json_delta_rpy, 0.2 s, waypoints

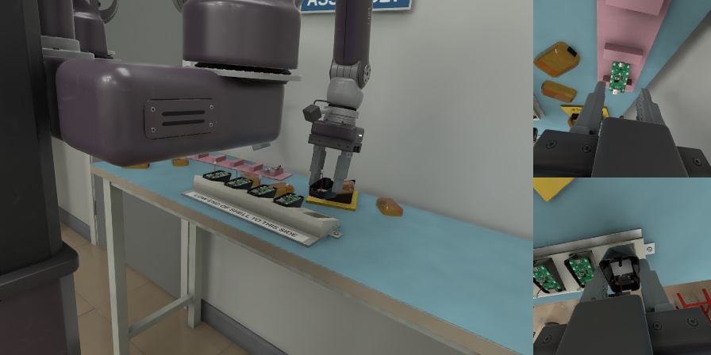R 381 -147 92, -16 0 -99, 1 -100 0, 42. L 582 188 85, 7 -40 -91, 99 15 1, 43. Base. Camera -234 -454 302, 76 57 -30, 62 -78 8

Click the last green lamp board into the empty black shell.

{"right": {"position": {"x": -0.1, "y": 0.1, "z": 0.0}, "rotation": {"roll": 0.0, "pitch": -0.3, "yaw": 0.1}, "grip": 0.36}, "left": {"position": {"x": -0.7, "y": -0.4, "z": 0.0}, "rotation": {"roll": 0.1, "pitch": -0.2, "yaw": -0.2}}, "base": {"forward": 0.6, "left": 0.0, "turn_left": 0.0}}
